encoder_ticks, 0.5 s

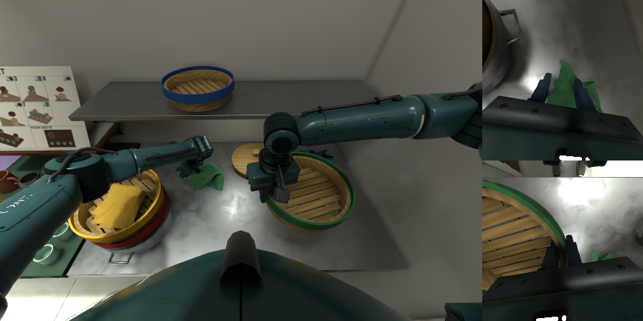R joints 95 29 -104 115 89 -77 71, 371 -71 204, 0 1 -100, -24 97 1, 16. L joints 68 19 -95 61 45 -82 -64, 588 224 58, 25 48 -84, 89 -46 1, 43. Torso joints 483. Base. Head 0 46. Camera 110 0 612, 70 0 -72, 0 -100 0
3131,2379,861,3358,3065,1173,2861,16,2816,2265,971,2747,2560,1114,1324,43,483,0,0,2048,2047,2569

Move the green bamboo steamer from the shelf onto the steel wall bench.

3015,2359,788,3304,2927,1248,2983,0,2817,2266,972,2749,2560,1113,1325,43,483,0,0,2048,2049,2569
